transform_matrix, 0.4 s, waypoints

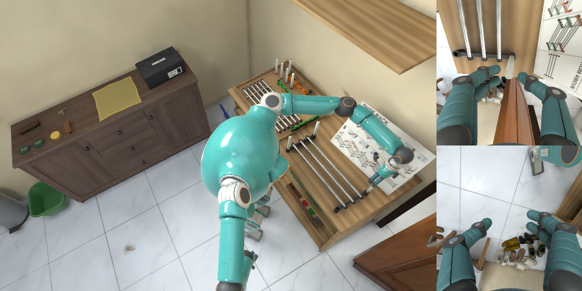R 124 -393 636, -1 2 -100, 34 94 2, 59, tips 0 -39 145, 12 37 146, -12 37 146. L 601 157 888, -5 -5 -100, 65 76 -8, 29, tips 0 23 145, 12 -22 147, -12 -22 146. Base. Camera 245 -548 2115, -32 45 -84, 91 38 -14
right matrix: -0.940 0.342 -0.008 0.124 0.341 0.940 0.022 -0.393 0.015 0.018 -1.000 0.636; gripper: 0.059; thumb: 0.000 -0.039 0.145; index: 0.012 0.037 0.146; middle: -0.012 0.037 0.146
left matrix: -0.757 0.651 -0.054 0.601 0.653 0.755 -0.054 0.157 0.006 -0.076 -0.997 0.888; gripper: 0.029; thumb: 0.000 0.023 0.145; index: 0.012 -0.022 0.147; middle: -0.012 -0.022 0.146
base: 0.000 0.000 0.000

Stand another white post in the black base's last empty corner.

right matrix: -0.940 0.340 -0.009 0.124 0.339 0.940 0.023 -0.393 0.016 0.019 -1.000 0.636; gripper: 0.060; index: 0.012 0.038 0.146; middle: -0.012 0.038 0.146
left matrix: -0.758 0.650 -0.057 0.571 0.653 0.756 -0.054 0.193 0.008 -0.078 -0.997 0.920; gripper: 0.030; thumb: 0.000 0.024 0.145; index: 0.012 -0.023 0.147; middle: -0.012 -0.023 0.146
